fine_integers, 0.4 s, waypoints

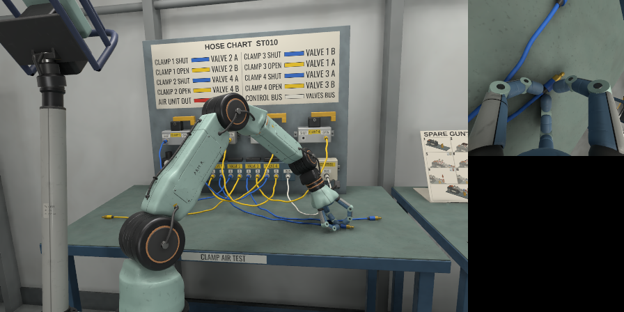R 360 -484 6, -10 -49 -86, -94 -22 24, 17, tips 0 -14 133, 18 10 132, -12 8 132. Base. Camera -699 -310 463, 97 16 -19, 15 -99 -4
36001,-48368,564,21245,-15781,2987,1660,0,-1369,13257,1792,1016,13206,-1246,763,13225,0,0,0

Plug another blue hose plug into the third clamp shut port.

35975,-48359,-325,21293,-15806,2878,1342,0,-1517,13260,1791,1044,13296,-605,341,13226,12,5,1
